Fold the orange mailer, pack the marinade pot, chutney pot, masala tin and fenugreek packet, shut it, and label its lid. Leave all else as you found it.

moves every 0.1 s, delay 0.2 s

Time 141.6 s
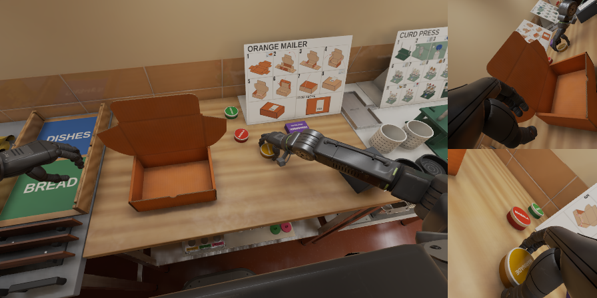C554 R539651359494599511449488585056t513505604i520572605m505575605r492534555l482533550e604589284 L413597308512598517440521423024t513478604i517442605m504442605r489442602l477440592e370541215 E490554

Rt500499500i500499500m500495500
Rt500502500i500499500m500499500
Rt501511500i499495500m500497499r500500499l500500499
Rt501521498i499491499m500493498r500500497l500500498
Rt501525497i499488499m500490498
R500498499r500500498l501500498
R500491499t501524496i499487498m500488498r500500498l501500498
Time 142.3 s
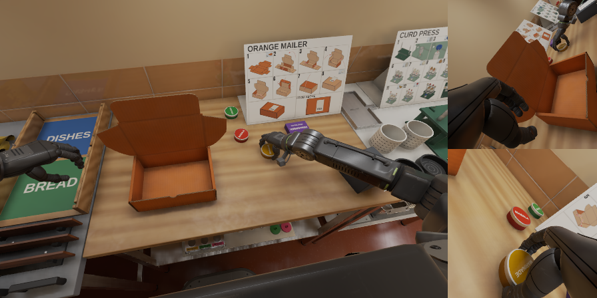C554 R539651359494599511449488585050t513508604i520569605m505572605r492534553l482533548e604589284 L413597308512598517440521423024t513478604i517442605m504442605r489442602l477440592e370541215 E490554

R501482499r500500498
R501469499t502524496r500500498l500500498
R500458499
R500450499i499488499r500500498l500500498
R500449499
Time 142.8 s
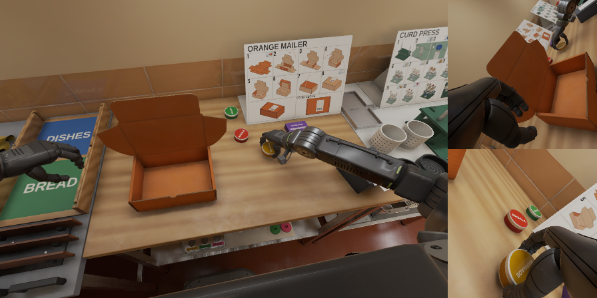C554 R539645359494599511449487585049t512508605i520568605m505571605r492534550l483533545e606585284 L413597308512598517440521423024t513478604i517442605m504442605r489442602l477440592e370541215 E490554

R500461499
R500476498r500501499l500501499
hold
hold
Rr499501499l500501500
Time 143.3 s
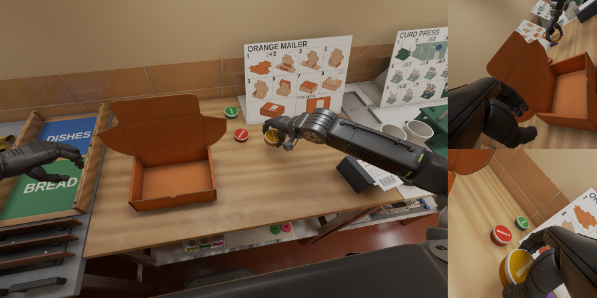C554 R539631359494599511449488585049t512508605i520569605m505571605r492534548l482533544e609580284 L413597308512598517440521423024t513478604i517442605m504442605r489442602l477440592e370541215 E490554

hold
R498499497
R483496484500499500500
R467493469500498500500
R452490457500497500500
R445489452500496500500e485518508
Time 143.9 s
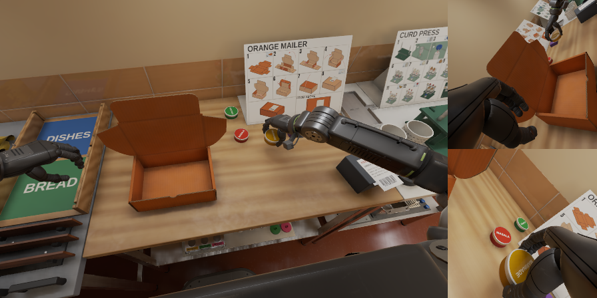C554 R536630357494599511448488585049t512508605i520569605m505571605r491535548l482534543e608581284 L413597308512598517440521423024t513478604i517442605m504442605r489442602l477440592e370541215 E490554

R441490454500496500500
R438491459500495500500
R435493465500495500500
R432494472500495501500
R428496478500495501500
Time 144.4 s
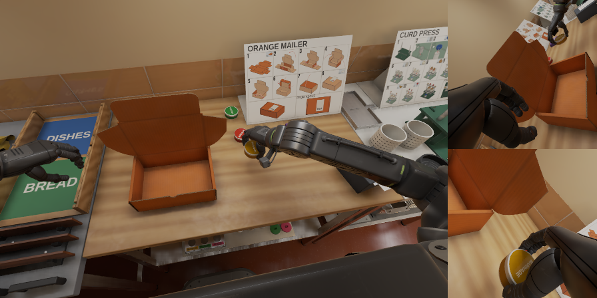C554 R515626341494599510444488582049t512508605i520569605m505571605r491535548l482534543e600590289 L413597308512598517440521423024t513478604i517442605m504442605r489442602l477440592e370541215 E490554

R425497484500495501500
R424498487500494500500e430522526
R423499489500494500500e428516524
R423499490500494500500e428511520
R423499491500494501500e427508516
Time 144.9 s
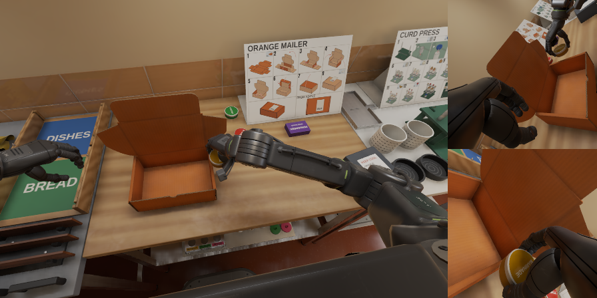C554 R487625334493599510439488578049t512508605i520569605m505571605r491535548l482534543e576601298 L413597308512598517440521423024t513478604i517442605m504442605r489442602l477440592e370541215 E490554

R423499490500494501500e428503513
R423499490500494501500e431490517
R425500491500495501500e434478521
R430505492501495501500e439477516
R446521496e453489505
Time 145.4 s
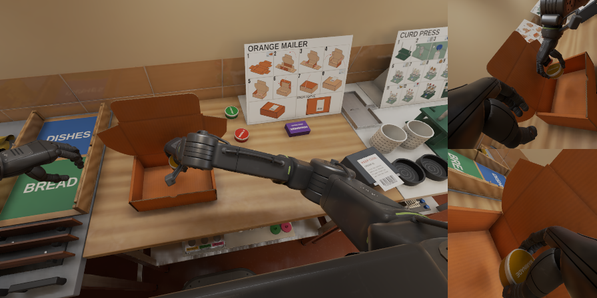C554 R458626331492599508433489573049t512508605i520569605m505571605r491535548l482534543e549600305 L413597308512598517440521423024t513478604i517442605m504442605r489442602l477440592e370541215 E490554

R465539499501497501500e469502493
R482550502e484512487
R494554502500499501500e492515485
R499549502e496515486
R502543501t501518498i499491499m500492499r500501499e497513488
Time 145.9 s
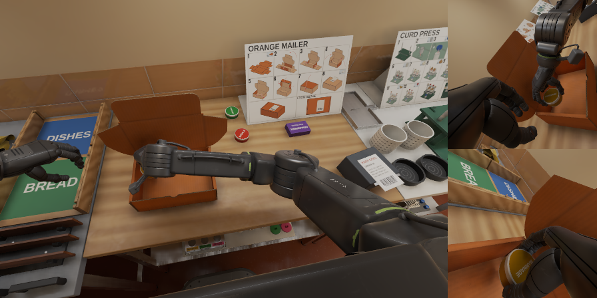C554 R440637330492599509430488570049t512508605i520569605m505571605r491535548l482534543e536600304 L413597308512598517440521423024t513478604i517442605m504442605r489442602l477440592e371541215 E490554

R502529500t500506500i500497500m500497500r500501500e498509492
R502517499t500499500i500501500m500501500r500499500e499505495
R502506499t500499500i500501500m500501500r500499500
Rt500499500i500502500m500502500
Rt500499500i500502500m500502500
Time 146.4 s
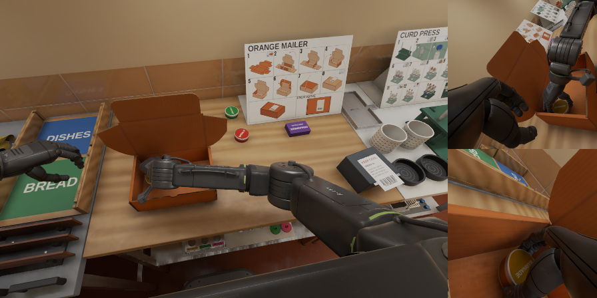C554 R440649330491599509430488570053t512506605i520570605m505573605r491535548l482534543e536603301 L413597308512598517440521423024t513478604i517442605m504442605r489442602l477440592e371541215 E490554

Rt500496500i500505500m500504500r500500501l500500501
Rt500497500r500498502l500499503
Rt500499500m500501500r500499505l500499502
Rm500499500l501499505
Rr500500503
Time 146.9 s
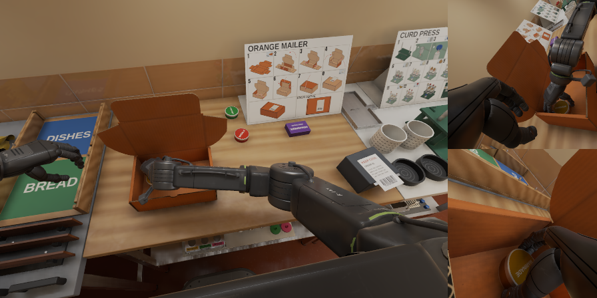C554 R440650330491599509430488570061t512502605i521575605m505577605r492534549l482534545e536603301 L413597308512598517440521423024t513478604i517442605m504442605r489442602l477440592e370541215 E490554

Rr500500502
Ri499500500r500500502
Rl500500501
Rr500500502
R501496499r500500501
R501477498
R502456497
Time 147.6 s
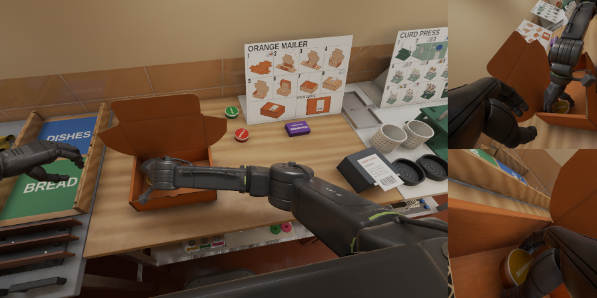C554 R440650330491599509430488570060t512503605i520575605m505576605r492533555l482533550e536603301 L413597308512598517440521423024t513478604i517442605m504442605r489442602l477440592e370541215 E490554

R504440496
R509436496t500497500i500503500m500503500e506480518
R523447497501502499500t500493500i500507500m500507500e517480520
R539461499502503498500e531476523
R555477502502504497500e547472524
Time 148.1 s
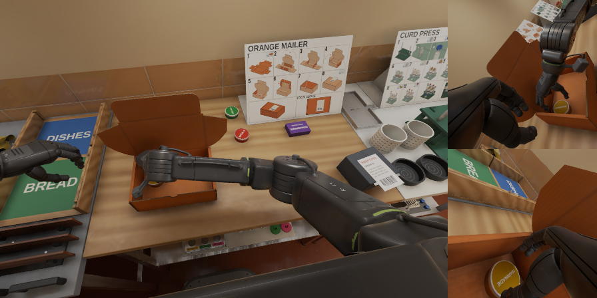C554 R441633329491599509430487570064t512501605i520577605m505577605r492533555l482533550e538598306 L413597308512598517440521423024t513478604i517442605m504442605r489442602l477440592e371541215 E490554

R567488503502504496500e557475518
R573494504502505496500e562481510
R575498504502505496500e564487501
R575499504503505495500e564490494
R576499504503505495500e565488489
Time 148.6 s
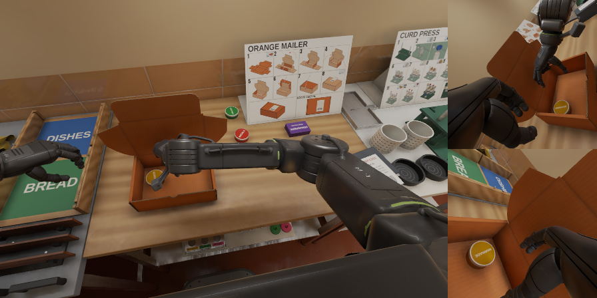C554 R462625330495599513433487573074t512496605i520582605m505582605r492533555l482533550e559590312 L413597308512598517440521423024t513478604i517442605m504442605r489442602l477440592e370541215 E490554

R576498504503505495500e565486485
R576498504503505496500e565483481
R575498505502505496500
R573498508502505496500
R567498514502505496500
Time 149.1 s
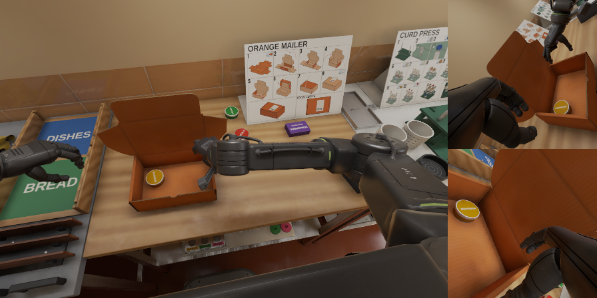C554 R490625333501599517437487577074t512496605i520582605m505582605r492533555l482533550e584585306 L413597308512598517440521423024t513478604i517442605m504442605r489442602l477440592e370541215 E490554

R560498521502505496500
R550497531502504497500
R541495541502504498500
R531494552
R523493561501503499500
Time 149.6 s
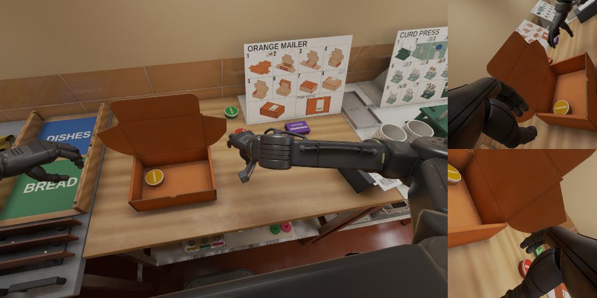C554 R513624340506598519442488580074t512496605i520582605m505582605r492533555l482533550e600577298 L413597308512598517440521423024t513478604i517442605m504442605r489442602l477440592e370541215 E490554

R513492567500503499500
R506491570500504500500
R498489570501504500500
R492488570501505500500
R485488569501506500500
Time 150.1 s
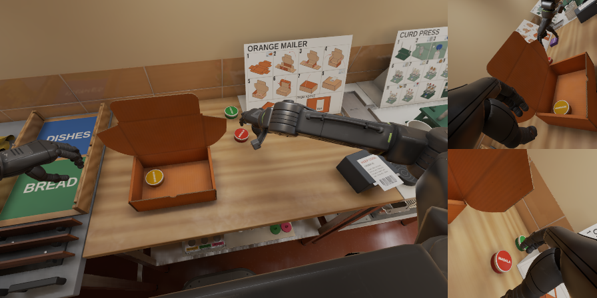C554 R520622364508598519445489583074t512496605i520582605m505582605r492534555l482533550e596574303 L413597308512598517440521423024t513478604i517442605m504442605r489442602l477440592e370541215 E490554

R480487568501506500500e449495533
R475487567501507500500e442492533
R473486567501507500500
R471486567501507500500
R472486564502507500500
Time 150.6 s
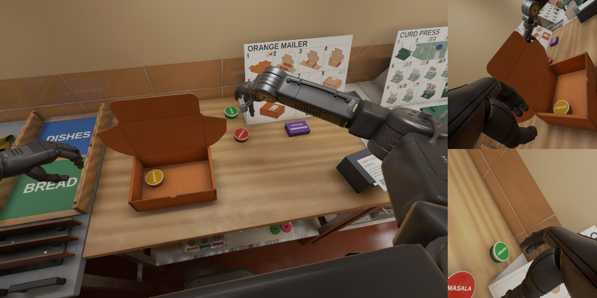C554 R514618390509598518451489587074t512496605i520582605m505582605r492533555l482533550e577572315 L413597308512598517440521423024t513478604i517442605m504442605r489442602l477440592e370540215 E490554

R479489546
R488493526
hold
R500498502501501500500
hold
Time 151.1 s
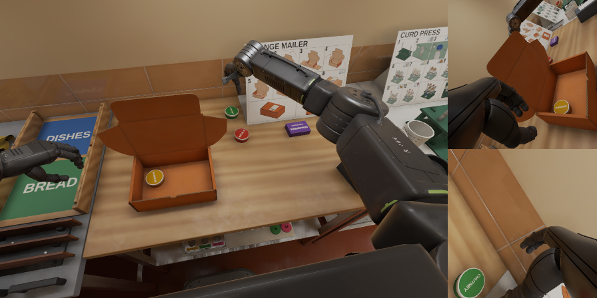C554 R507614410511598518457489590074t512496605i520582605m505582605r492533555l482533550e558569321 L413597307512598517440521423024t513478604i517442605m504442605r489442602l477440592e371540214 E490554

hold
R500500499
hold
R500504498e498503500 L501503499e500506501
R501511498e498510500 L501510499e500513501
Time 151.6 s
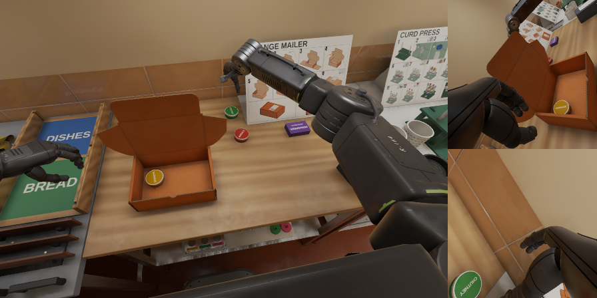C554 R506614410511598518458488590074t512496605i520582605m505582605r492533555l482533550e557569321 L413597307512598517440521423024t513478604i517442605m504442605r489442602l477440592e370540215 E490554

R501520498e498519500 L501520499e499521502
R501529499e497527500 L501529499e499528503
R501533499e497531500 L501534499e499532502
R501534499e497532500 L501534499e499533502
R501531499e498531500 L501531499e499532502
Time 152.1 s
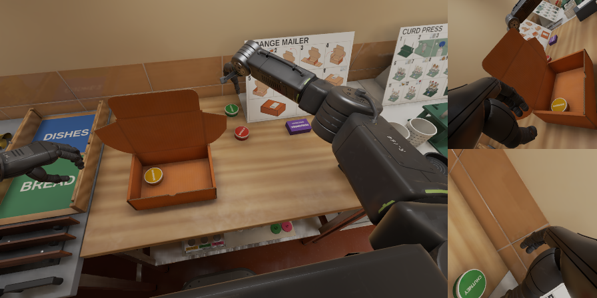C554 R506615410511598518458488590074t512496605i520582605m505582605r492533555l482533550e556570321 L413598308512598517440521423024t513478604i517442605m504442605r489442602l477440592e370542215 E490554

R501530499e498531500 L501529499e500532501
R502529499e498531500 L501529498e500533501
R502529499e498531500 L501529499e500533501
R501528499e499530500 L501528499e500532501
R501524498e500528501 L501524499e500531500
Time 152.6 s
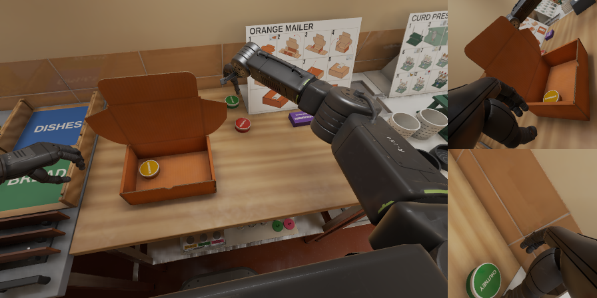C554 R506615410511598518458488590074t512496605i520582605m505582605r492533555l482533550e556570321 L413598307512598517440521423024t513478604i517442605m504442605r489442602l477440592e370542215 E490554

R501516499e499519501 L501516499
Re499511500
hold
R501500498
hold
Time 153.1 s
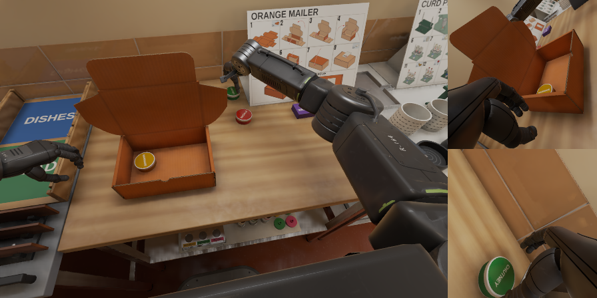C554 R506614410511598518458488590074t512496605i520582605m505582605r492533555l482533550e557568321 L413597307512598517440521423024t513478604i517442605m504442605r489442602l477440592e370540215 E490554

hold
hold
R501512498
R501524497
R501531496
R501530497
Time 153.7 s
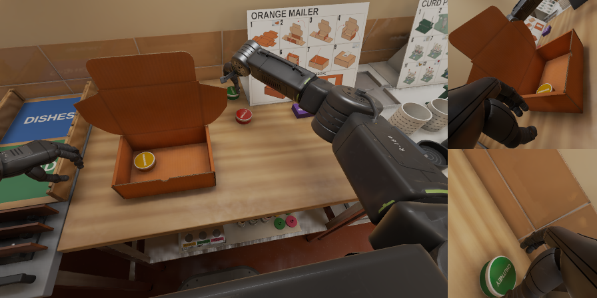C554 R506616410511598518458488590074t512496605i520582605m505582605r492533555l482533550e556570321 L413597308512598517440521423024t513478604i517442605m504442605r489442602l477440592e370540215 E490554

R501522498
hold
hold
Rt500502500i500497500m500497500
Rt500504500i500495500m500495500
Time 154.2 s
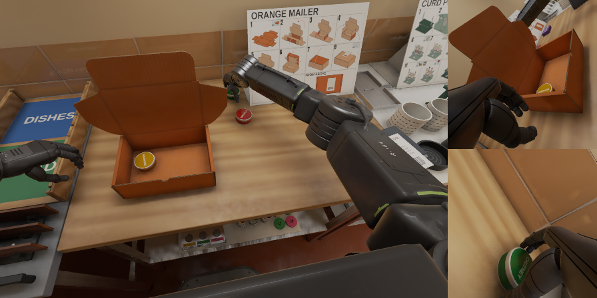C554 R506624410511598518458488590074t512496605i520582605m505582605r492533555l482533550e554573320 L413597307512598517440521423024t513478604i517442605m504442605r489442602l477440592e370540215 E490554

Rt500504500i500495500m500495500
Rt500504500i500495500m500495500
Rt500504500i500495500m500495500
Rt500504500i500495500m500495500
Rt500504500i500495500m500495500
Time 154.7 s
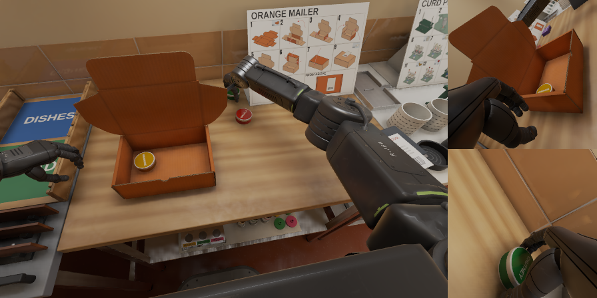C554 R506625410511598518458488590060t512502605i519574605m505575605r492533555l482533550e554573320 L413597307512598517440521423024t513478604i517442605m504442605r489442602l477440592e370540215 E490554

Rt500504500i500495500m500495500
Rt500504500i500495500m500495500
Rt500499500i500499500m500501500
Rt500508500i500497500m500497499r500500499l500500499
Rt501518499i500493500m500493499r500500498l500500498
R501498498t501525497i499489499m500489498r500500497
R501494498t501523497m500489498l501500498
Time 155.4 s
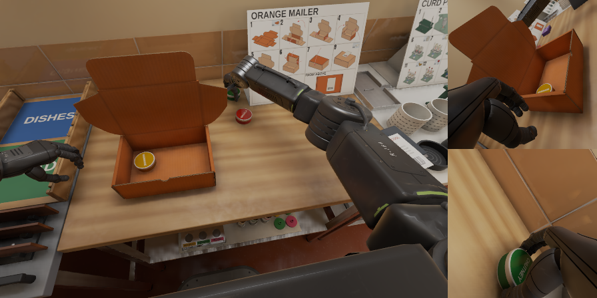C554 R506625410511598518458488590052t512505605i520569605m505570605r492534555l482533550e554573320 L413597307512598517440521423024t513478604i517442605m504442605r489442602l477440592e370540215 E490554

R501489498t501523496i499487498m500487497r500500498l501501498
R501489499r500500498
Rt502523497r500500498l500500498
Rm500488498r500500498l500500498
hold
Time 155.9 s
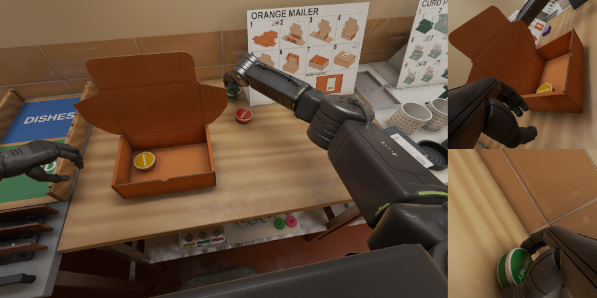C554 R506622410511598518458488590049t512506604i520568605m505569605r492534551l482534546e555572320 L413597307512598517440521423024t513478604i517442605m504442605r489442602l477440592e370540215 E490554

Ri499489499r500501498l500500498
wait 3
Rt501524497r500501499l500501499
R502499499
hold
hold
R502497498r499501499l500501500 L501497499
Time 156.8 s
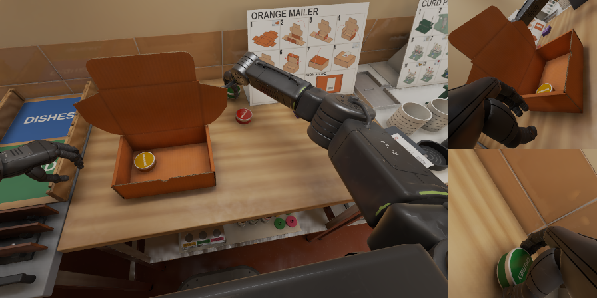C554 R506622410511598518458488590049t513506604i520568605m505569605r492535547l482535543e555572320 L413597307512598517440521423024t513478604i517442605m504442605r489442602l477440592e370540215 E490554

R501491498e499491500 L501492499e500494501
R501483498e499483500 L501483499e500486501
R501473499e498474501 L502474499e500477501
R501465499e500470501 L502466498e500473500
R501466499e499471501 L501467498e500473500
R501469499e499472500 L501469499e500474500
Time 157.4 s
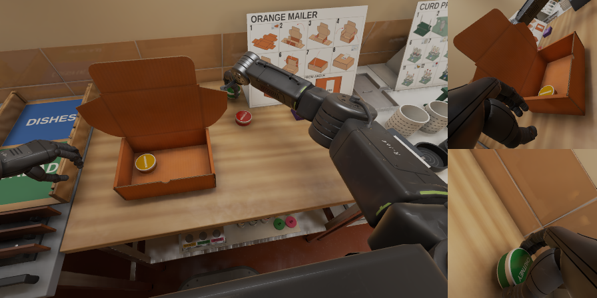C554 R506621410511598518458488590049t513506604i520568605m505569605r491536547l481536543e556571320 L413596307512598517440521423024t513478604i517442605m504442605r489442602l477440592e370539214 E490554

R501473498e498474500 L501473499e499476502
R501473499e498473500 L501472499e499475502
R501473499e498473500 L501473499e499475502
R501473499e498473500 L501472499e499475502
R502473498e498474500 L501474499e499476502
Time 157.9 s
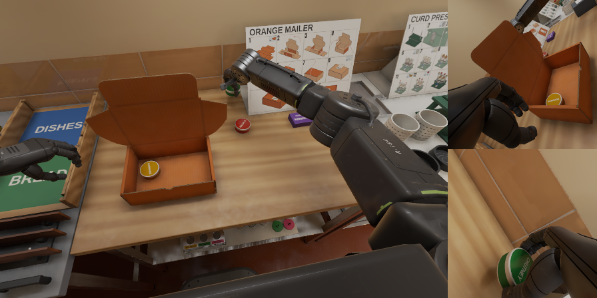C554 R506620410511598518458488590049t513506604i520568605m505569605r491536547l481536543e556570320 L413595307512598517440521423024t513478604i517442605m504442605r489442602l477440592e370539214 E490554

R502475498e497474499 L501475499e499475502
R502480498e496477499 L501480499e499478503
Re496485500
hold
hold
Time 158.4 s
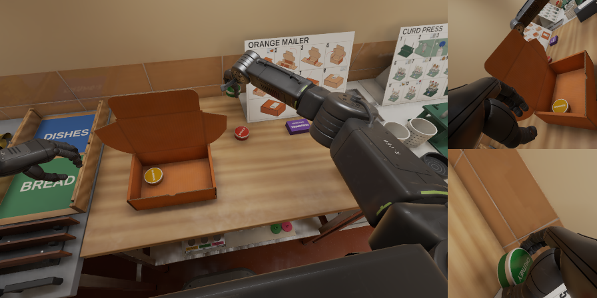C554 R506621409511598518458488590049t513506604i520568605m505569605r491536547l481536543e556571320 L413596307512598517440521423024t513478604i517442605m504442605r489442602l477440592e370540215 E490554

hold
R509497479500497500500
R518497457501495500500
R527497438501493500500
R532497429500493500500e576505474
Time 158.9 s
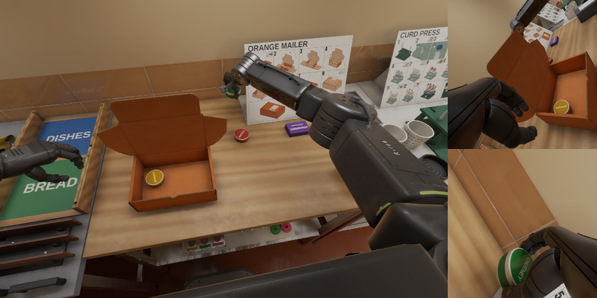C554 R507622407511598518457488589049t513506605i520568605m505569605r491536547l481536543e562573319 L413597307512598517440521423024t513478604i517442605m504442605r489442602l477440592e371541214 E490554

R531498426499493500500e570502470
R528499425499493500500e563498469
R523500425499493500500
R518501424499494500500
R511502424498494500500t502524497i498488498 L501499499
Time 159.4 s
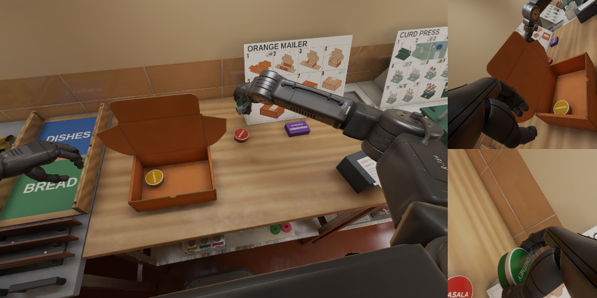C554 R517621382509597521449487585049t513506605i520568605m505569605r491536547l481536543e589574308 L413597308512598517440521423024t513478604i517442605m504442605r489442602l477440592e370541215 E490554

R505504423498495500500
R497505425498496500500
R490506428499496500500
R480505435499496500500e501510493
R470505443499495500500e489513503
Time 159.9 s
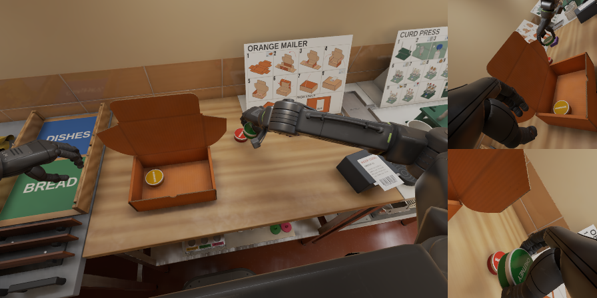C554 R520622354508598521443487581049t513506605i520567605m505569605r491536547l481536543e600576298 L413596308512598517440521423024t513478604i517442605m504442605r489442602l477440592e370541215 E490554

R459503455499493500500
R449503465499492500500
R439502477500490500500
R432501485500489500500
R427500490500488500500e438517528
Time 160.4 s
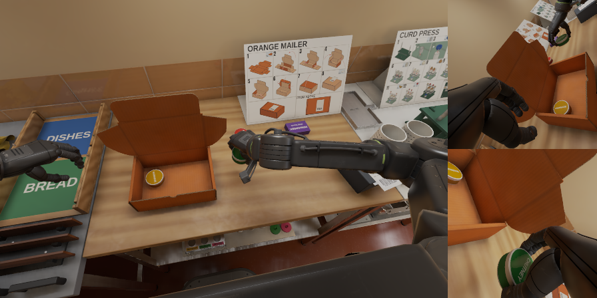C554 R506624336506598521437488577049t513506605i520567605m505569605r491536547l481536543e592582302 L413597308512598517440521423024t513478604i517442605m504442605r489442602l477440592e370541215 E490554

R425500493500488500500e435512526
R424500493500488501500e433508523
R424500494500488501500
R426502494500488501500
R431506495500489501500
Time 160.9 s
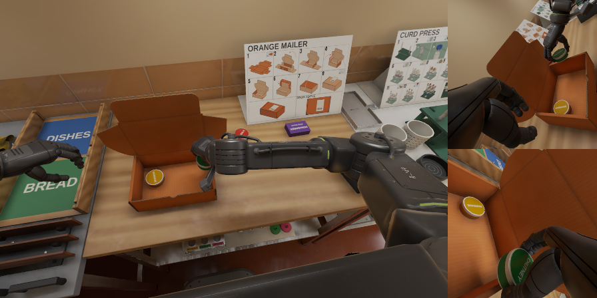C554 R478625332504598521426488567049t513506605i520567605m505569605r491536547l481536543e568588311 L413597308512598517440521423024t513478604i517442605m504442605r489442602l477440592e370541215 E490554

R448523498500491501500
R466540500t500525497
R483551502e484518488
R494553502
R499548501
